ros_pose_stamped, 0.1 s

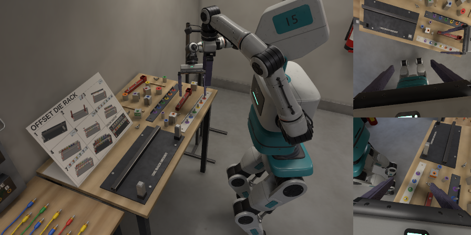R 415 -279 132, -2 61 -79, 98 -13 -12, 128. L 370 -43 396, 0 0 -100, 0 -100 0, 128. Base. Camera 488 1000 1004, 1 -77 -63, -100 -1 -1
right_pose: {position: {x: 0.4149, y: -0.2788, z: 0.1319}, orientation: {x: -0.722, y: -0.610, z: -0.203, w: 0.254}}
right_gripper: {position: 0.1280}
left_pose: {position: {x: 0.3704, y: -0.0428, z: 0.3960}, orientation: {x: 1.000, y: 0.000, z: 0.000, w: 0.000}}
left_gripper: {position: 0.1280}
base: {forward: 0.0000, left: 0.0000, turn_left: 0.000}

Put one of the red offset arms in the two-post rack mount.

right_pose: {position: {x: 0.4252, y: -0.3131, z: 0.1187}, orientation: {x: -0.757, y: -0.610, z: -0.135, w: 0.189}}
left_pose: {position: {x: 0.3703, y: -0.0429, z: 0.3960}, orientation: {x: 1.000, y: 0.000, z: 0.000, w: 0.000}}
